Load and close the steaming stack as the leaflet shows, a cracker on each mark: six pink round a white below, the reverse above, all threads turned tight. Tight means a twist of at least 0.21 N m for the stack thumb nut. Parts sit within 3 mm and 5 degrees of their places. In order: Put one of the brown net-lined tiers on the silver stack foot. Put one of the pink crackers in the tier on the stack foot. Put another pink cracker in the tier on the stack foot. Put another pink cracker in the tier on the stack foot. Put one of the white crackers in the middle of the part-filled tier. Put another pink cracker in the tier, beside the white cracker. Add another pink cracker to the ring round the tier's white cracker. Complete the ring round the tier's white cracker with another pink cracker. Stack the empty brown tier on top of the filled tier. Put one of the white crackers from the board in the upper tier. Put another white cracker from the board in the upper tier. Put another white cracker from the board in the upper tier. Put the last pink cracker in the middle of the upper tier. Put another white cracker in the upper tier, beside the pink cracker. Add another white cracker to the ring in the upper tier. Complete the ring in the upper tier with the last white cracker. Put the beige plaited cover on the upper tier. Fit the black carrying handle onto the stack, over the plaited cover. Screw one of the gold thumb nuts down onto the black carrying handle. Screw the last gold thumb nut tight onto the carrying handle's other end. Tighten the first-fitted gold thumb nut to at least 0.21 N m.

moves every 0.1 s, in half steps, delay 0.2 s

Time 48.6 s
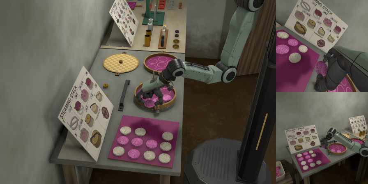C537 R514779595500600499404500527031t521522632i522590633m508554576r487551568e616753629

R486508577503546500500
R485518578503548500500
R487530582503550500500
R488548578503546500500
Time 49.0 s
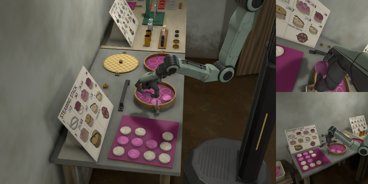C537 R512778612500600499419500559031t521522632i522590633m508553576r487551568e613752629

R488562565502538501500
R493566541502524501500
R498560519503512500500
R499536504
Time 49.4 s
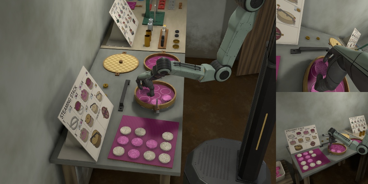C537 R509788628500600499443501582031t521522632i522590633m508553576r487551568e610752630

hold
R500500500
hold
R500502500
